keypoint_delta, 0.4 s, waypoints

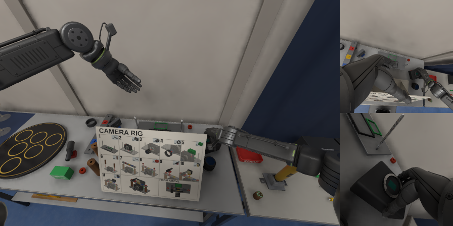R 212 616 421, 10 99 6, -30 -3 95, 81, tips 12 -10 103, 17 85 105, 3 84 106, -10 85 103, -23 79 90. L -109 257 411, 80 53 -28, 20 -68 -70, 81, tips 13 10 103, 18 -89 104, 3 -90 105, -10 -90 102, -24 -87 86. Base. Camera 1466, 0 70 72, 100 0 0

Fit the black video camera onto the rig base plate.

R442501518498499513502500487t499525504i500489502m500488500r500496501l500500500 L499500501501501500499501499t500500500i500500500m501500500r500500500l500500500 B501496456
